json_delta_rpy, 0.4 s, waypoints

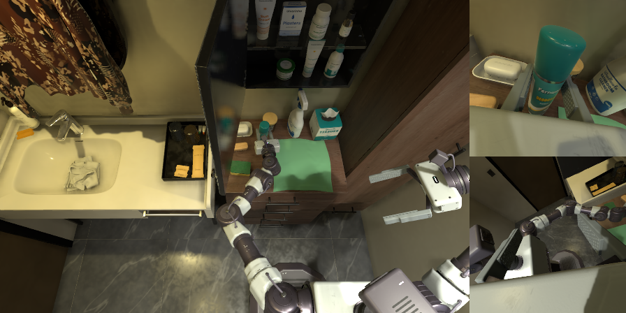R 314 -11 599, -10 86 -50, 97 -3 -25, 104. L 819 210 96, 97 11 -23, 11 -99 0, 47. Camera 116 336 1233, 44 1 -90, 0 -100 -1

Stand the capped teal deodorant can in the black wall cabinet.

{"right": {"position": {"x": -0.1, "y": -0.5, "z": 0.0}}, "left": {"position": {"x": -20.2, "y": -35.0, "z": 151.9}, "rotation": {"roll": 0.0, "pitch": -2.0, "yaw": 9.6}, "grip": 0.36}}
